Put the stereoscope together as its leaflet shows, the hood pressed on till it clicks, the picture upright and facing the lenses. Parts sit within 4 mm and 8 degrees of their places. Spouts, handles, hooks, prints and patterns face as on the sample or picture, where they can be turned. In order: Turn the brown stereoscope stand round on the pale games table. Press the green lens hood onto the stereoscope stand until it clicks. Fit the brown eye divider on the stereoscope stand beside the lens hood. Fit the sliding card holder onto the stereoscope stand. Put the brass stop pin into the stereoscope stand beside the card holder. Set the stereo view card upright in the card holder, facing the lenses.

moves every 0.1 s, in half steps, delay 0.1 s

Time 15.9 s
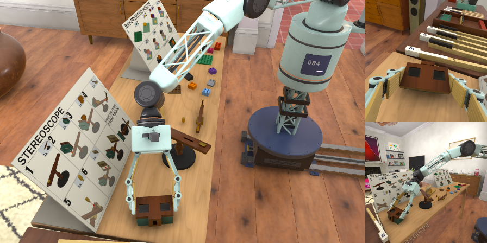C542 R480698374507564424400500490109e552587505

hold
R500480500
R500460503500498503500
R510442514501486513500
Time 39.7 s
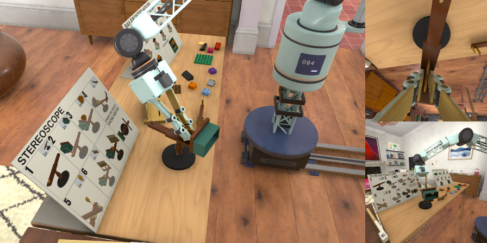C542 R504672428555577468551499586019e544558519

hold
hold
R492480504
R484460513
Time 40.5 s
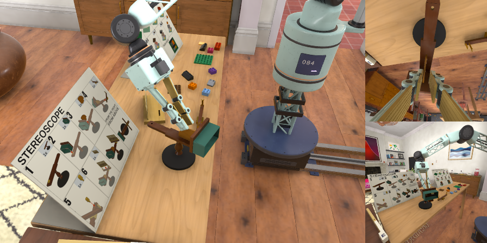C542 R501661435554575462557500582022e544545528

R515498562489538487505
R516504560493542490500
R520510561496546492500
R521514564499548494505
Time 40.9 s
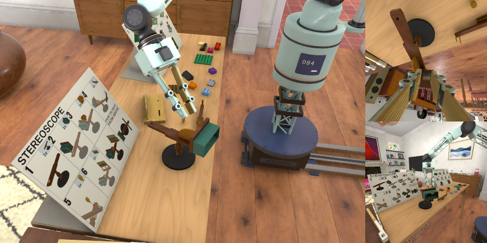C542 R504661447545567441579501561027e546527543

R523520568505550496500
R526524570511552498507
R532532579520554502500
R536542587528556505500
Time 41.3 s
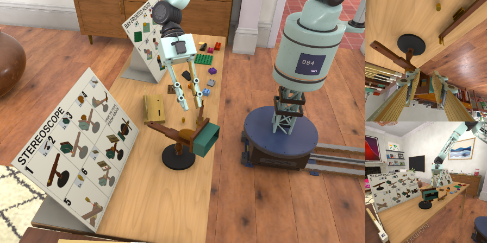C542 R509666462520567429597498525039e553509553

R540554589537550507500
R540564582541542504500
R533566560536528501500
R525560535526514499500
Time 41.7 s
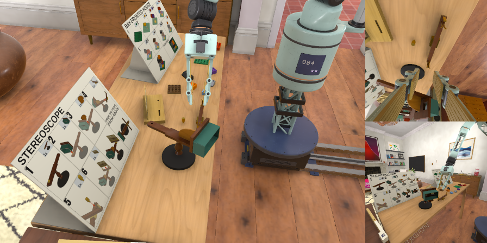C542 R517678480493582443599500489039e563500551

R512546511514504498500
R505528496508500499500
hold
R501502496
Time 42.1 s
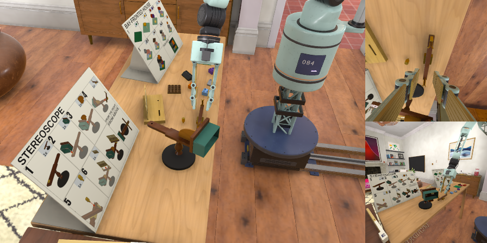C542 R519686483492586450599500485039e563503547

hold
hold
hold
R498520489
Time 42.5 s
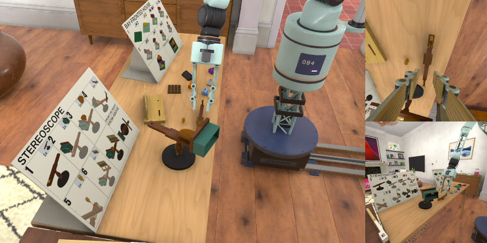C542 R519686483492587451599500485039e563503547

R496540478
R494552471
R494546474498500499500
R496538478
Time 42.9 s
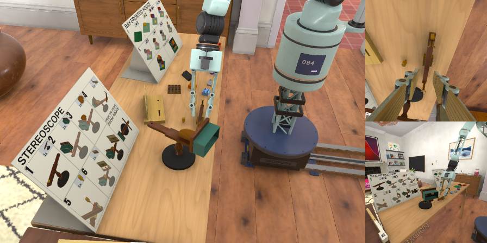C542 R518694478493587451599500485039e559511541

R496530482
R499522487
R497516490
R499510494
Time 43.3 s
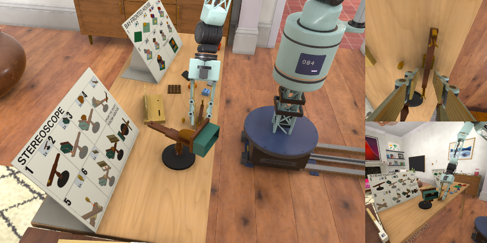C542 R518700475493587450599499485039e556516538

hold
hold
R500498500500500500461
hold
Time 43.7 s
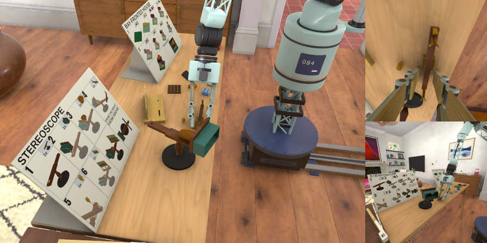C542 R518701474493586450599499485039e556516538

R500500500
hold
hold
hold
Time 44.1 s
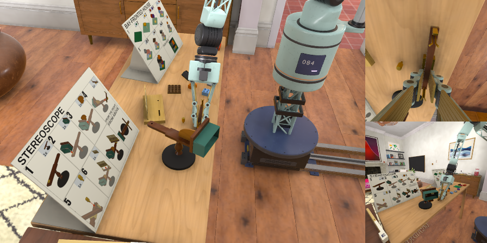C542 R518701474493586450599499485014e556516538

hold
hold
hold
hold
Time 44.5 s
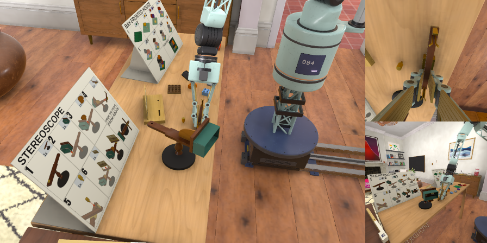C542 R518701474493586450599499485013e556516538

R498478499
R492454497
R479434492
R458430483
